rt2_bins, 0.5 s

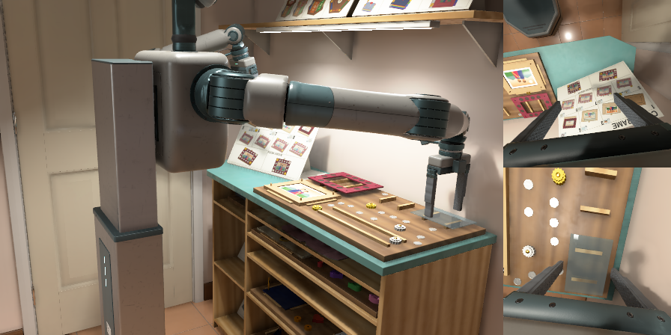R 737 -319 59, 0 0 -100, 100 0 0, 115. L 525 465 314, 30 0 -95, 1 100 0, 128. Base. Camera -429 -1198 524, 48 84 -25, 87 -50 2

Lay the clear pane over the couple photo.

0 129 127 117 128 128 128 25 128 128 128 128 128 128 0 128 128 128
